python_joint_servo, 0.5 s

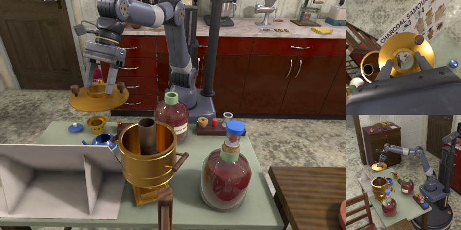R joints 28 30 44 0 78 -1, 587 -276 361, 42 -22 -88, -45 -89 1, 65. Torso joints 309. Base. Camera 1191 -64 672, -83 1 -56, 0 100 1
arm.servo_j([0.482, 0.526, 0.766, -0.003, 1.355, -0.020])
arm.gripper.move(0.065)
torso.move(0.309)
base.move(0.000, 0.000, 0.000)

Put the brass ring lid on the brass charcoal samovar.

arm.servo_j([0.264, 0.552, 0.760, -0.056, 1.338, 0.115])
arm.gripper.move(0.055)
